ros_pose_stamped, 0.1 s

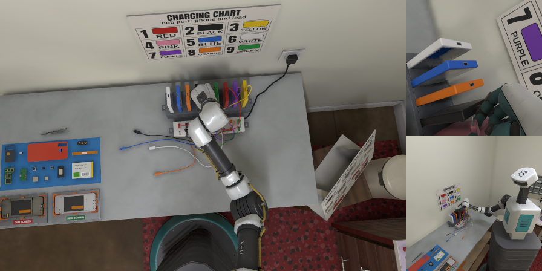R 536 -497 980, -1 -31 -95, 100 -1 0, 1, tips 18 35 105, 19 57 107, 7 44 67, -10 40 59, -21 40 54. Base. Camera 283 -297 2091, 14 -10 -99, -63 -78 -1
pose: {position: {x: 0.5365, y: -0.4967, z: 0.9795}, orientation: {x: 0.701, y: 0.696, z: -0.112, w: 0.109}}
gripper: {position: 0.0005}
thumb: {thumb_x: 0.0184, thumb_y: 0.0350, thumb_z: 0.1050}
index: {index_x: 0.0188, index_y: 0.0571, index_z: 0.1075}
middle: {middle_x: 0.0066, middle_y: 0.0439, middle_z: 0.0669}
ring: {ring_x: -0.0095, ring_y: 0.0398, ring_z: 0.0589}
little: {little_x: -0.0213, little_y: 0.0403, little_z: 0.0538}
base: {forward: 0.0000, left: 0.0000, turn_left: 0.000}

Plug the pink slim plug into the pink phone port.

pose: {position: {x: 0.5364, y: -0.4968, z: 0.9797}, orientation: {x: 0.701, y: 0.696, z: -0.112, w: 0.109}}
gripper: {position: 0.0000}
thumb: {thumb_x: 0.0190, thumb_y: 0.0434, thumb_z: 0.1009}
index: {index_x: 0.0205, index_y: 0.0473, index_z: 0.1019}
middle: {middle_x: 0.0066, middle_y: 0.0439, middle_z: 0.0647}
ring: {ring_x: -0.0095, ring_y: 0.0408, ring_z: 0.0575}
little: {little_x: -0.0213, little_y: 0.0413, little_z: 0.0523}
base: {forward: 0.0002, left: 0.0002, turn_left: 0.000}
